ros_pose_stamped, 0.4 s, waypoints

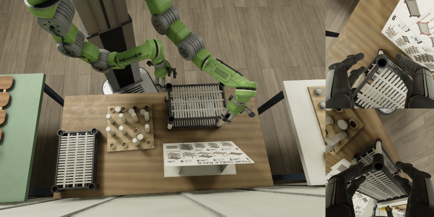R 356 154 251, 28 18 -94, -55 84 0, 71, tips 19 -44 147, 18 44 146, -18 43 146, -18 -43 146. L 670 364 253, 15 4 -99, 22 -98 0, 71, tips 18 44 147, 18 -44 147, -18 -43 146, -18 43 146. Base. Camera 790 -122 1266, -29 17 -94, 46 89 2
right_pose: {position: {x: 0.3556, y: 0.1542, z: 0.2514}, orientation: {x: -0.282, y: 0.945, z: 0.049, w: 0.160}}
right_gripper: {position: 0.0711}
right_thumb: {thumb_x: 0.0189, thumb_y: -0.0435, thumb_z: 0.1468}
right_index: {index_x: 0.0184, index_y: 0.0436, index_z: 0.1464}
right_middle: {middle_x: -0.0184, middle_y: 0.0430, middle_z: 0.1465}
right_ring: {ring_x: -0.0184, ring_y: -0.0433, ring_z: 0.1463}
left_pose: {position: {x: 0.6699, y: 0.3637, z: 0.2533}, orientation: {x: -0.991, y: -0.111, z: -0.075, w: 0.010}}
left_gripper: {position: 0.0715}
left_thumb: {thumb_x: 0.0184, thumb_y: 0.0437, thumb_z: 0.1469}
left_index: {index_x: 0.0184, index_y: -0.0438, index_z: 0.1466}
left_middle: {middle_x: -0.0184, middle_y: -0.0433, middle_z: 0.1463}
left_ring: {ring_x: -0.0184, ring_y: 0.0432, ring_z: 0.1463}
base: {forward: 0.0000, left: 0.0000, turn_left: 0.000}

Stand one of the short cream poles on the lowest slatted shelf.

right_pose: {position: {x: 0.3548, y: 0.1524, z: 0.2509}, orientation: {x: -0.281, y: 0.945, z: 0.049, w: 0.161}}
right_gripper: {position: 0.0713}
right_thumb: {thumb_x: 0.0189, thumb_y: -0.0437, thumb_z: 0.1468}
right_index: {index_x: 0.0184, index_y: 0.0439, index_z: 0.1464}
right_middle: {middle_x: -0.0184, middle_y: 0.0440, middle_z: 0.1465}
right_ring: {ring_x: -0.0184, ring_y: -0.0431, ring_z: 0.1466}
left_pose: {position: {x: 0.6698, y: 0.3625, z: 0.2537}, orientation: {x: -0.991, y: -0.111, z: -0.075, w: 0.010}}
left_gripper: {position: 0.0717}
left_thumb: {thumb_x: 0.0184, thumb_y: 0.0440, thumb_z: 0.1469}
left_index: {index_x: 0.0184, index_y: -0.0441, index_z: 0.1466}
left_middle: {middle_x: -0.0184, middle_y: -0.0431, middle_z: 0.1463}
left_ring: {ring_x: -0.0184, ring_y: 0.0430, ring_z: 0.1462}
base: {forward: 0.0000, left: 0.0001, turn_left: 0.000}
